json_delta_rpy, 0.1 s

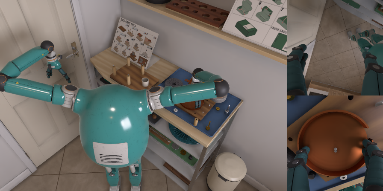R 270 -502 41, -1 0 -100, -93 -37 1, 126, tips 0 -71 147, 12 72 147, -12 74 147. L 252 377 239, 0 -1 -100, -35 -94 1, 126, tips 0 75 145, 12 -74 147, -12 -74 147. Base. Camera -797 -186 1198, 69 2 -73, 2 -100 0

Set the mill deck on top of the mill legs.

{"right": {"position": {"x": 0.1, "y": 0.3, "z": 10.0}}}
